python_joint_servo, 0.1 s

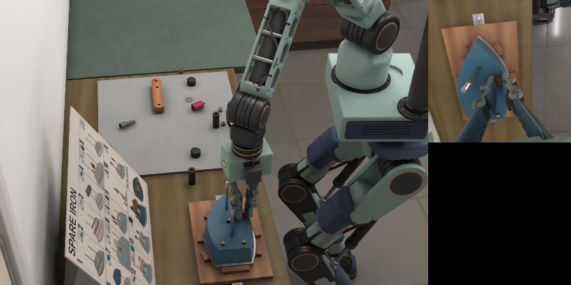R joints -38 35 16 103 -14 44 135, 340 379 865, 0 -1 -100, -96 -29 0, 12. Torso joints 321. Base. Camera 419 1418 1988, -1 -75 -66, -100 1 1
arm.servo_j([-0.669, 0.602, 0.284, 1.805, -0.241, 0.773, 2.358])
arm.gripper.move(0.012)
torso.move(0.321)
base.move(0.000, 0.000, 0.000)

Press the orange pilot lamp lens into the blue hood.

arm.servo_j([-0.674, 0.622, 0.278, 1.803, -0.245, 0.759, 2.360])
arm.gripper.move(0.000)
